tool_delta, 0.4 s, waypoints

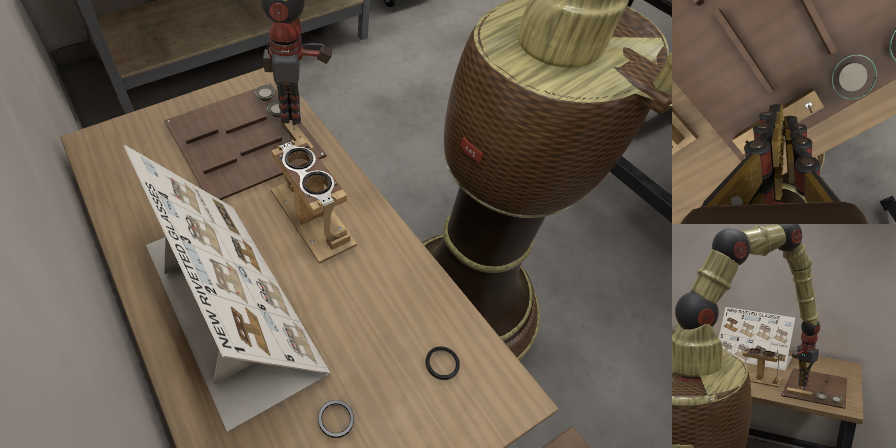R -97 792 902, -1 100 0, 0 0 100, 1. Base. Camera 858, 1 80 60, 100 -1 0

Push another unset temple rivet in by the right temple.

R477409380500500500499 B500500500
